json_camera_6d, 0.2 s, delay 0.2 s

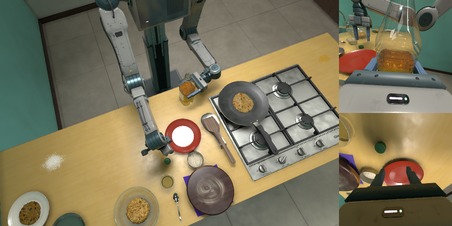R -8 176 1107, 26 27 93, -57 -73 38, 60. L 88 -126 1197, -84 54 -7, -53 -77 36, 79. Camera 1167, -4 -41 -91
{"right": {"position": [-0.008, 0.176, 1.107], "rotation": [-0.782, 0.622, 0.037, -0.565, -0.734, 0.377], "gripper": 0.060}, "left": {"position": [0.088, -0.126, 1.197], "rotation": [-0.142, -0.343, -0.929, -0.527, -0.768, 0.364], "gripper": 0.079}}

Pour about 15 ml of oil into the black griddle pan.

{"right": {"position": [-0.015, 0.238, 1.088], "rotation": [-0.800, 0.562, -0.213, -0.599, -0.719, 0.352], "gripper": 0.060}, "left": {"position": [0.087, -0.127, 1.197], "rotation": [-0.143, -0.350, -0.926, -0.526, -0.765, 0.370], "gripper": 0.069}}
